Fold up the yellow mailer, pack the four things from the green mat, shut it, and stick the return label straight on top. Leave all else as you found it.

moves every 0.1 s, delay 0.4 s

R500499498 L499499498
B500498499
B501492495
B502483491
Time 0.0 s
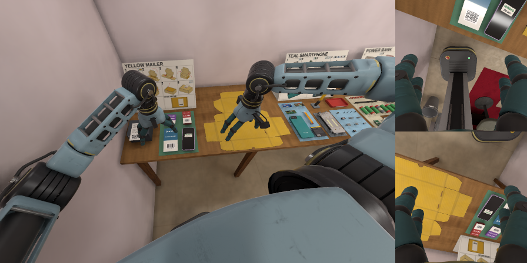C556 R542613332500600500410500457112t519434631i519566631m481566631r481434631e608539299 L462617330500600500590500543112t519566631i519434631m481434631r481566631e421580267 E475555

L503500500 B503473486
B504465482
B505459478
B505453475
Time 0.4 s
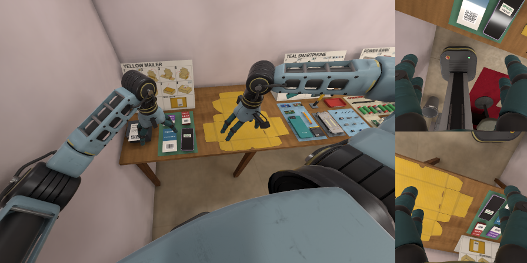C556 R542612333500600500410500457112t519434631i519566631m481566631r481434631e608539300 L463617330500600500590499543112t519566631i519434631m481434631r481566631e421580267 E475555

B505447472
B505444470
B506442468
B506440468
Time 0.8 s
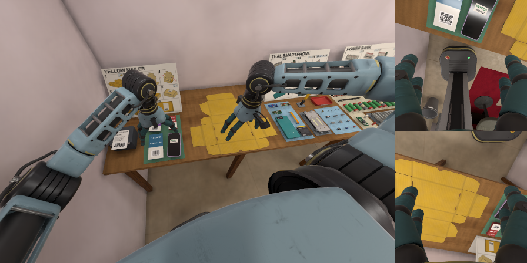C556 R542613332500600500410500457112t519434631i519566631m481566631r481434631e606539298 L462617330500600500590500543112t519566631i519434631m481434631r481566631e419580265 E475555

B506440468
B505442469
B505445471
L498499497 B505449473
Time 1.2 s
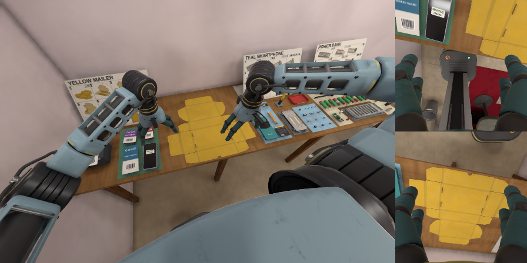C556 R542613332500600500410500457112t519434631i519566631m481566631r481434631e605539298 L462617330500600500590500543112t519566631i519434631m481434631r481566631e418580265 E475555

B505455477
B504461480
B504469483
B503477487
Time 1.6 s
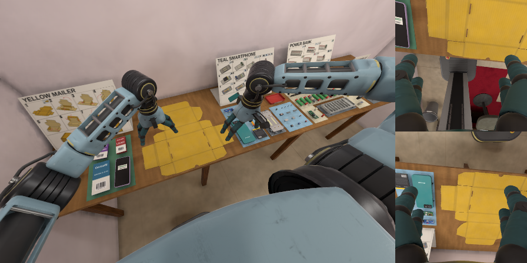C556 R542613332500600499410500457112t519434631i519566631m481566631r481434631e605539297 L462617329500600500590500543112t519566631i519434631m481434631r481566631e419580264 E475555

B502486492
R503499496
R504499496
hold
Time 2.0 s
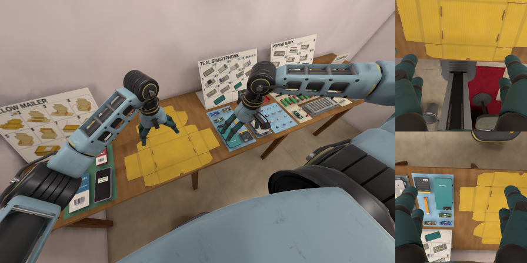C556 R542613331500600500410499457112t519434631i519566631m481566631r481434631e609541296 L464617328500600500590500543112t519566631i519434631m481434631r481566631e421580265 E475555

Re496489503
R511500498500500500500
R511500498
hold
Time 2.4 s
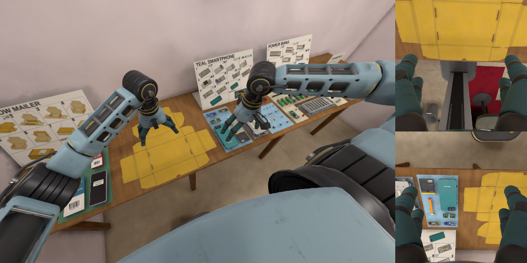C556 R543612331500600500410500457112t519434631i519566631m481566631r481434631e612541297 L464617329501600500590499543112t519566631i519434631m481434631r481566631e424580266 E475555

R507499496
hold
hold
hold
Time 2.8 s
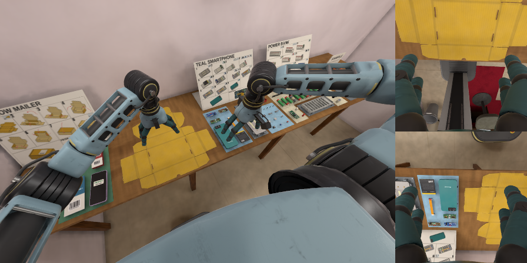C556 R543613331500600500410500457112t519434631i519566631m481566631r481434631e611540297 L465617329500600500590500543112t519566631i519434631m481434631r481566631e424580267 E475555

hold
hold
R507500497e492483505 L501501499
R506505497e493489505 L501505499e499504500
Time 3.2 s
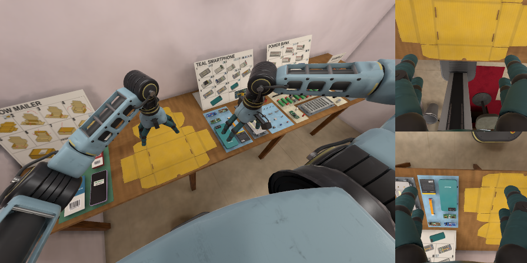C556 R544613331501600500410500457112t519434631i519566631m481566631r481434631e612540297 L465617329500600500590500543112t519566631i519434631m481434631r481566631e425580267 E475555

R506513497e494500505 L501514499e499513500
R506523497e495516505 L501523499e499521500
R507530498e495523505 L502531499e499527499
R507532498e495524506 L502533499e499529499
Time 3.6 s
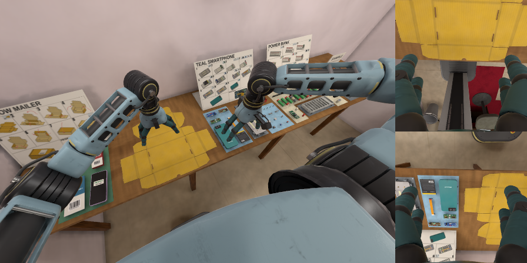C556 R544613331501600500410500457112t519434631i519566631m481566631r481434631e612539297 L464617329500600500590500543112t519566631i519434631m481434631r481566631e424580266 E475555

R506531497e495524505 L502532499e499528499
R506529497e496523505 L501530499e499527500
R506526497e496523504 L501526499e499526500
R506519498e497522502 L501520499e499524501
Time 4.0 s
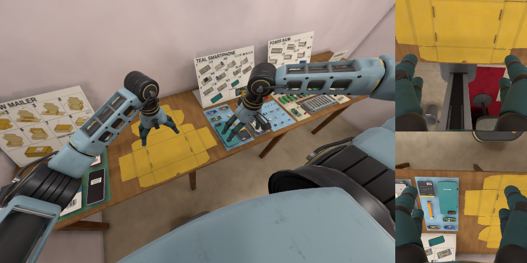C556 R544614331501600500410500457112t519434631i519566631m481566631r481434631e611536297 L465618329500600500590500543112t519566631i519434631m481434631r481566631e424579267 E475555

R506511498
hold
hold
hold
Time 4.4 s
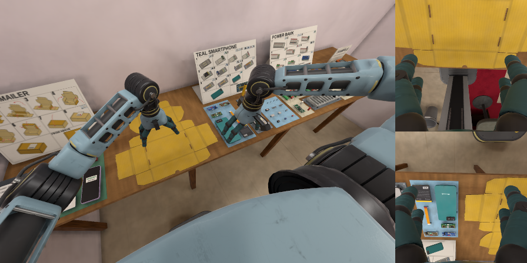C556 R544614331501600500410500457112t519434631i519566631m481566631r481434631e611536297 L464619329500600500590500543112t519566631i519434631m481434631r481566631e424579266 E475555

E504500
E523500
E554500
E587500
E609500
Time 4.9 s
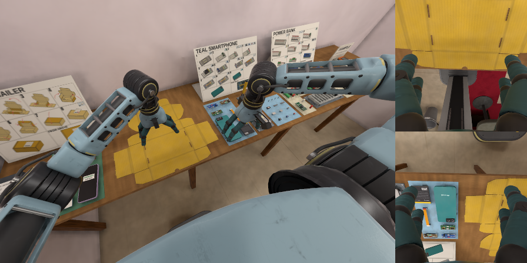C556 R544613331501600500410500457112t519434631i519566631m481566631r481434631e611537297 L464617329500600500590500543112t519566631i519434631m481434631r481566631e424580267 E475555

E614500
E598500
E566500
hold
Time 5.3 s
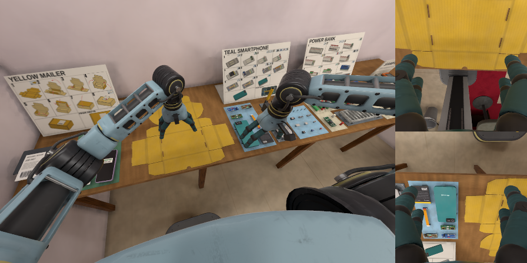C556 R560613322500600500404500473112t519434631i519566631m481566631r481434631e621537277 L482617334500600500596500527112t519566631i519434631m481434631r481566631e431580279 E485555

hold
hold
hold
hold
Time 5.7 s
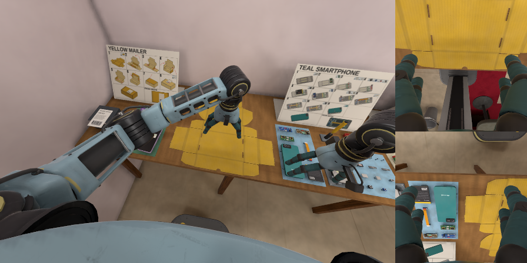C556 R592613290500600499401500516112t519434631i519566631m481566631r481434631e628537223 L526617333500600500599500484112t519566631i519434631m481434631r481566631e457580304 E509555

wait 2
R502500495500500501500
R498500497502498505500e499497505
R491501501504496511500e500500502
R483501507507494518500e501504500
R475499515512492526500e502511497
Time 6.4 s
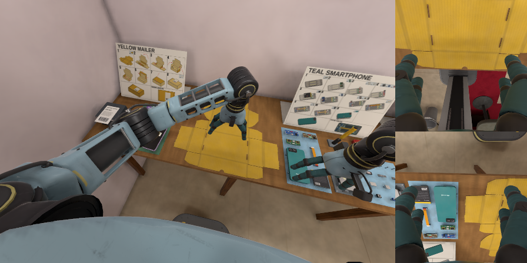C556 R595613285500600499402500520112t519434631i519566631m481566631r481434631e628537217 L531617331500600500598500479112t519566631i519434631m481434631r481566631e461580306 E512555

R468494524518491532500e502518498
R465485535526491537500e502526497
R466476547534492539500e503536496 Le500501500
R473465559543497539500
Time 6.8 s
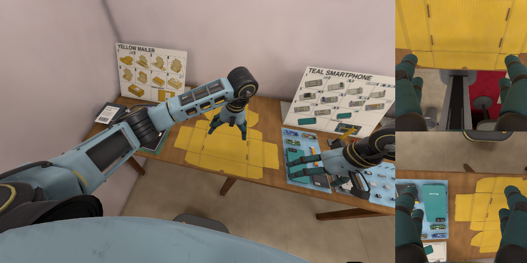C556 R590613288487599503402487515112t519434631i519566631m481566631r481434631e628538216 L531617331500600500598500479112t519566631i519434631m481434631r481566631e461580306 E512555

R485457570550504536500
R503453578555513531500e497566504
R522456583554524525500e493571510
R539468583549534516500e489567519
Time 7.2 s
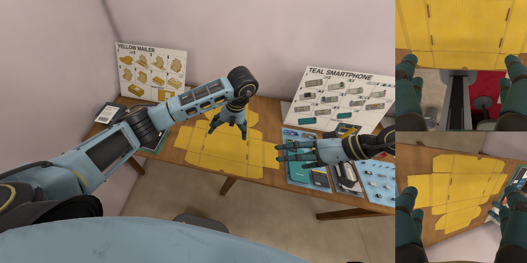C556 R579609299453586522412452499112t519434631i519566631m481566631r481434631e628542215 L531616331500600500598500479112t519566631i519434631m481434631r481566631e461580306 E512555

R550488581538541508500e485563530
R553515575523545499500
R546543566506544491500e478549547
R530566554490538484500e476541552
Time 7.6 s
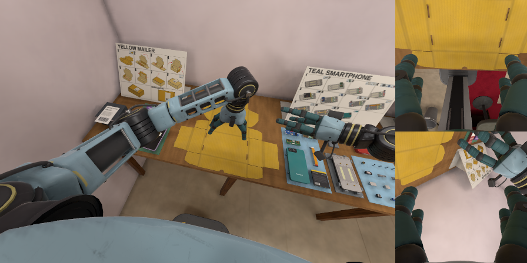C556 R577592330435532569434432469112t519434631i519566631m481566631r481434631e628560215 L531617331500600500598500479112t519566631i519434631m481434631r481566631e461580306 E512555

R511583540475529479500e475531556
R495589525462517477500e474522558
R488581511455507479500e476511556
R488564499454498484500e480500551
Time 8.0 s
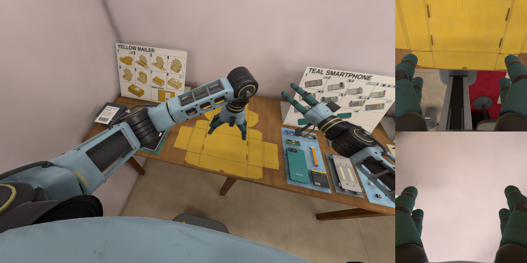C556 R595596356475510596422439486112t519434631i519566631m481566631r481434631e623578224 L531617331500600500598500479112t519566631i519434631m481434631r481566631e461580306 E512555

R491544490457492491500e485493544
R492525485462488497500e488489539
R490512482467486502500e491487533
R486502482473484505500
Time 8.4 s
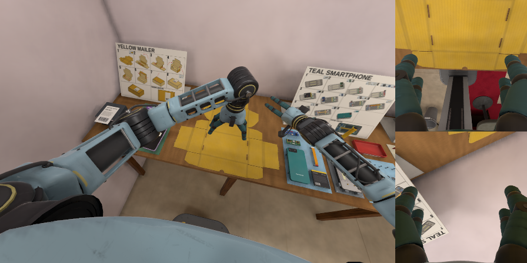C556 R596624365501549587410462523112t519434631i519566631m481566631r481434631e616586239 L531617331500600500598500479112t519566631i519434631m481434631r481566631e461580306 E512555

R484496483478484507500
R484492485483485508500
R487492488488487507500
R491493491493491505500
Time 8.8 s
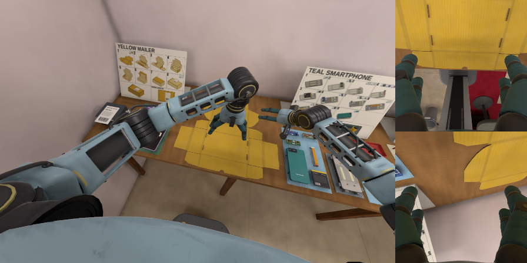C556 R593633361497578563406476525112t519434631i519566631m481566631r481434631e614583250 L531617331500600500598500479112t519566631i519434631m481434631r481566631e461580306 E512555

R495496495496494503500
hold
hold
R501500498
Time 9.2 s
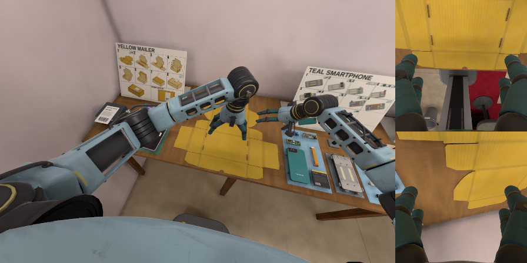C556 R587632355480589541405473512112t519434631i519566631m481566631r481434631e613580255 L531617331500600500598500479112t519566631i519434631m481434631r481566631e461580306 E512555

hold
hold
hold
hold
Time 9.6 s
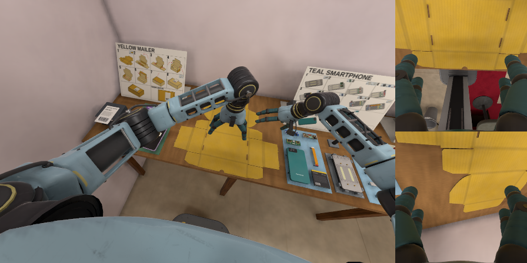C556 R586631355477590538405471510112t519434631i519566631m481566631r481434631e612580256 L531617331500600500598500479112t519566631i519434631m481434631r481566631e461580306 E512555

R501500497
R501500496e497497506
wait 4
L501500498
L504501496499500498500
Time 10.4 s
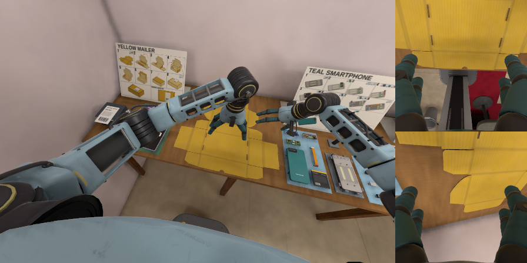C556 R586631354477590538405471510112t519434631i519566631m481566631r481434631e613579255 L531617331500600500598500479112t519566631i519434631m481434631r481566631e461580306 E512555

L509503493496500494500e496500501
L516504488493500488500e493502501
L523505484489499482500e489503501
L530502479485498476500e487506500
L536497476481495470500e484508499
R501501498 L541489474477492465500e481510498
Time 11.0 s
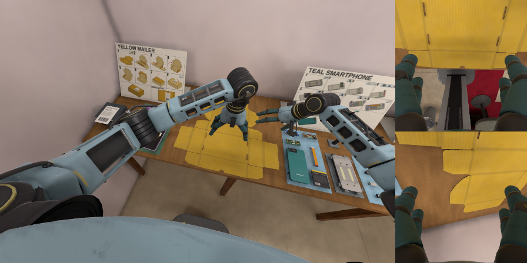C556 R586631354477590538405471510112t519434631i519566631m481566631r481434631e613579255 L532617330504600498598496479112t519566631i519434631m481434631r481566631e461580306 E512555

L544477475473488460500e478512497
L544464480469482456500e475513496
L541450491464476453500e473514494
L533439508459469452500e471515492
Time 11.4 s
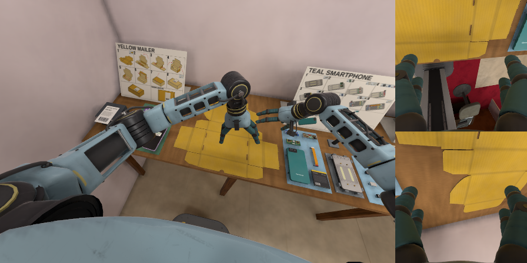C556 R586631354477590538405471510112t519434631i519566631m481566631r481434631e613579255 L543618323530594482593467485112t519566631i519434631m481434631r481566631e458582306 E512555

L521433530455463453500e470516491
L505434555451456455500e469516489
L485445580447449459500e468516487
L463465600442444464500e467515485
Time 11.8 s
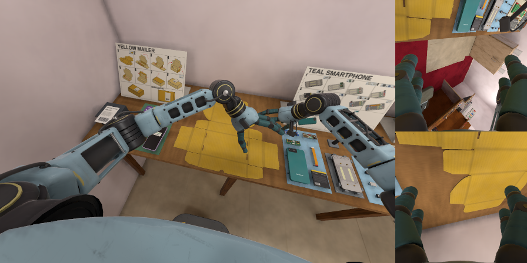C556 R586631354477590538405471510112t519434631i519566631m481566631r481434631e613579255 L558605317574558465566428521112t519566631i519434631m481434631r481566631e450585305 E512555

L440495612438440470500e467515483
L420530612434438477500e468515481
L407562598427440482500e471513481
L411578572420447481500e478510484
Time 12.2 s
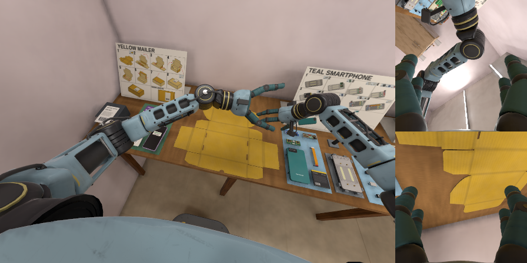C556 R586631354477590538405471510112t519434631i519566631m481566631r481434631e613579255 L560583336600501494505438579112t519566631i519434631m481434631r481566631e440589302 E512555

L428577544412456471500e488506491
L445567525408459457500e497501498
L455557515409456447500e501498503
L457549509414451446500e502495505
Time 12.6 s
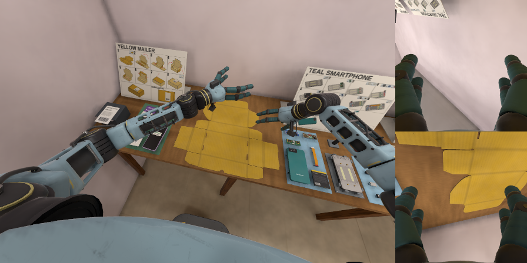C556 R587631354477590538405471510112t519434631i519566631m481566631r481434631e613579255 L534591373579498561440512579112t519566631i519434631m481434631r481566631e428593297 E512555

L458544502420449450500e502495506
L461538495427449456500e502494505
L467531487434451461500e502495505
L474524482440454467500e502495505
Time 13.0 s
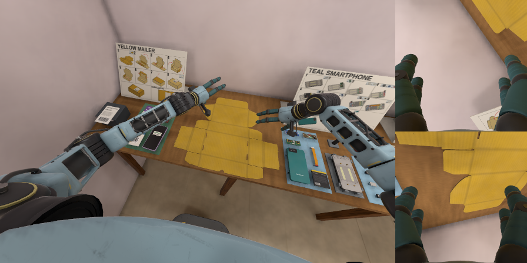C556 R587631354477590538405471510112t519434631i519566631m481566631r481434631e613579255 L514614384555541573448585492112t519566631i519434631m481434631r481566631e425594294 E512555

L480518479445458472500e502496505
L485511478451463477500e503496505
L489507479457468481500e503497504
L492503481464474485500e504497504
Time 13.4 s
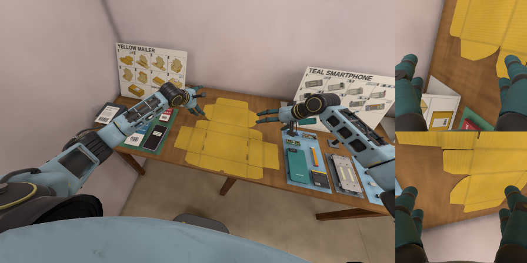C556 R587631354477590538405471510112t519434631i519566631m481566631r481434631e614579255 L502627382546570554517553417112t519566631i519434631m481434631r481566631e424593295 E512555

L495501484471479489500e504497504
L497500487479485492500
L498499491487490495500
L499499494493495498500
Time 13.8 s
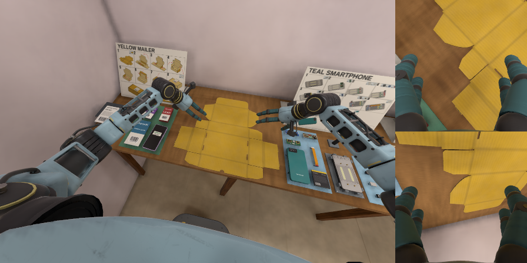C556 R587631354477590538405471510112t519434631i519566631m481566631r481434631e613579255 L496632375549581531560495420112t519566631i519434631m481434631r481566631e423592295 E512555

hold
hold
L501500498
hold
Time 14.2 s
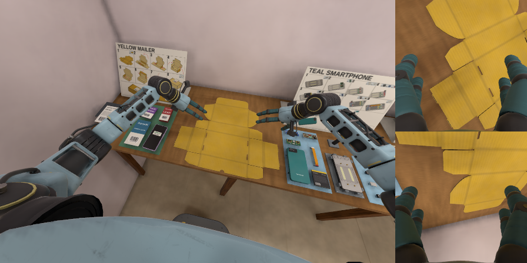C556 R587631354477590538405471510112t519434631i519566631m481566631r481434631e614579255 L495632371552583520571471435112t519566631i519434631m481434631r481566631e423592296 E512555

hold
hold
hold
L501500497
L501500496
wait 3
R501510498t500505500i500495500m500495500r500505500 L501509498t500495500i500505500m500505500r500495500
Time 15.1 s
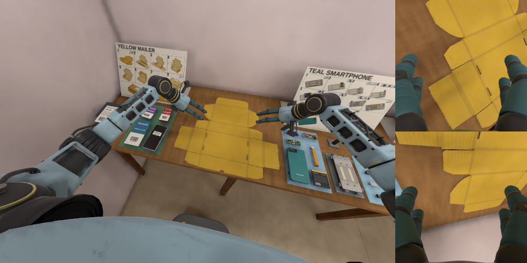C556 R587631354477590538405471510112t519434631i519566631m481566631r481434631e614579255 L495632371552583519571470436112t519566631i519434631m481434631r481566631e423592296 E512555

R501521498t500512500i500488500m500488500r500512500 L501520498t500488500i500512500m500512500r500488500
R500530498t500512500i500488500m500488500r500512500 L501528498t500488500i500512500m500512500r500488500
R500533498500501501500t500503501i500494502m500494502r500506502 L501531499t500489500i500511500m500511500r500489500
R501532498t500514502i500477502m500477502r500523502 L501531498t500489500i500511500m500511500r500489500
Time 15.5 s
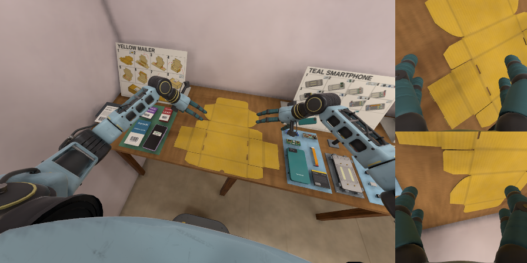C556 R587631354477590538405471510112t519434631i519566631m481566631r481434631e614579255 L495632370552583520571470436112t519566631i519434631m481434631r481566631e423592295 E512555

R501530498t500504501i500495501m500495501r500505501 L500529498t500489500i500511500m500511500r500489500
R501521498t500515500i500479500m500479500r500521500 L500520498t500489500i500511500m500511500r500489500
R501511498501500500500t500495498i500508497m500508497r500492497 L500511498t500489500i500511500m500511500r500489500
Lt500496500i500509500m500509500r500491500
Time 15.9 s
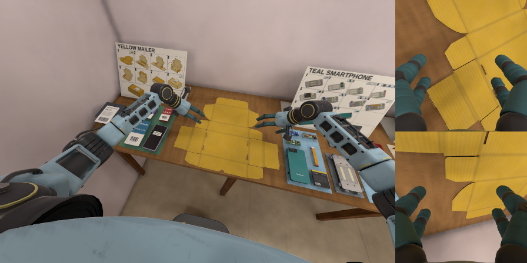C556 R587640354477590538405471510094t519444632i519555632m481555632r481445632e612581256 L495641371552583519571470436089t519552631i519447631m481447631r481553631e425594294 E512555

Lt500496500i500504500m500504500r500496500
Ri500507499m500507499r500493499 Lt500499500i500500499m500500499r500500499
Lt500493499i500507499m500507499r500493499
Lt500499500i500502500m500502500r500498500
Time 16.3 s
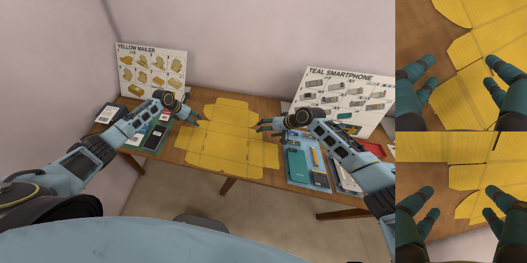C556 R587647354476589538405470510074t519453632i519543633m481543633r481457633e610584256 L495647371552583519571470436063t519538631i519459631m481459631r481541632e426596293 E512555

Lt500494499i500509499m500509499r500491499
Lt500502500i500499500m500499500r500501500
hold
R500501498 L501500498
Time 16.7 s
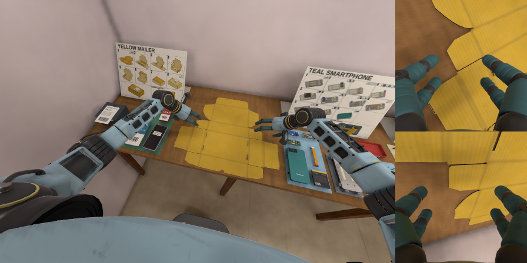C556 R587647354476589538405470510089t519447631i519553631m481553631r481447631e610584256 L495647371552583519571470436054t519534631i519464631m481464631r481536631e426596293 E512555

R500502498 L501502498
R500504498 L501504498
R501504498 L500506498
R501505498 L500506498
R501504498 L500506497
R501505498 L501505497
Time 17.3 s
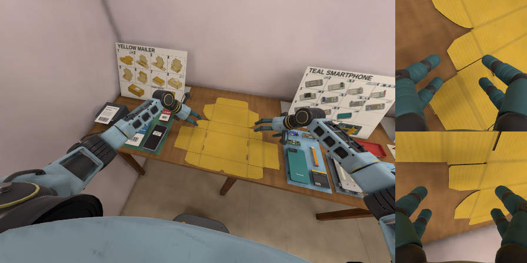C556 R587647354476589538405470510090t519447631i519553631m481553631r481447631e610584256 L495647371552583519571470436055t519535631i519465631m481465631r481535631e427596293 E512555

R501504498 L501505498
R501505498 L501505498
R500504498 L500506498
R500504498
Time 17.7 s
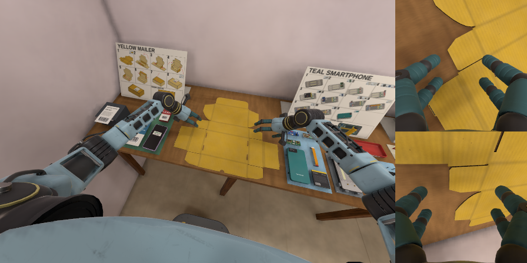C556 R587648354476589538405470510090t519447631i519553631m481553631r481447631e609585256 L495649371552583519571470436055t519535631i519465631m481465631r481535631e427597293 E512555

L501502498
hold
L501500498
hold
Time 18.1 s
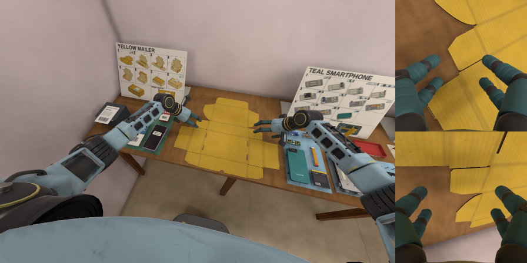C556 R587650354476589538405470510090t519447631i519553631m481553631r481447631e609585256 L495651370552583519571470436055t519535631i519465631m481465631r481535631e428597293 E512555

hold
R501501498 L500501498
R501502498 L500502498
R501503498 L500504498
R500504498 L501505498
R500505498 L501506498
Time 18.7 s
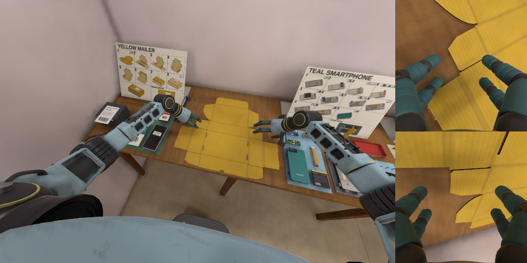C556 R587650354476589538405470510090t519447631i519553631m481553631r481447631e609586256 L495652371552583519571470436055t519535631i519465631m481465631r481535631e428597293 E512555

R500505498 L501506498
R501505498 L500505498
R501504498 L500505498
R501504498 L500506498
